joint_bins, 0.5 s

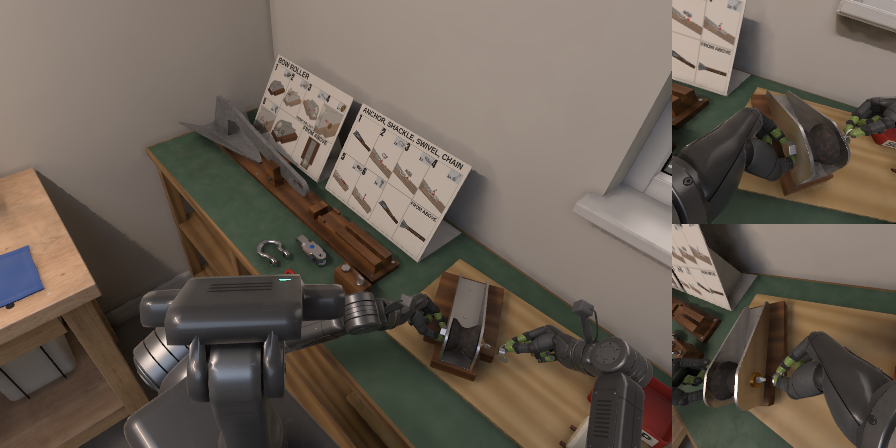R joints 59 22 -40 63 81 -76 33, 577 -71 102, -45 67 -59, 88 23 -41, 0, tips 15 39 124, 17 53 125, 6 45 63, -10 42 56, -22 42 51. L joints 21 23 -31 117 13 -63 85, 507 63 86, 31 -69 -65, -91 -41 1, 8, tips 15 -31 124, 15 -63 125, 7 -45 63, -10 -43 56, -22 -42 51. Torso joints 297. Base. Camera -58 -176 941, 51 52 -69, 72 -69 1

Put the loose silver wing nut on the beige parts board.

135 134 110 149 94 136 111 0 128 128 128 128 128 128 128 128 128 128 128 128 128 128 128 128 128 128 128 128 128 128 0 128 128 128 128 128 128 128 128 128 128 128 128 128 128 128 128 128 128 128
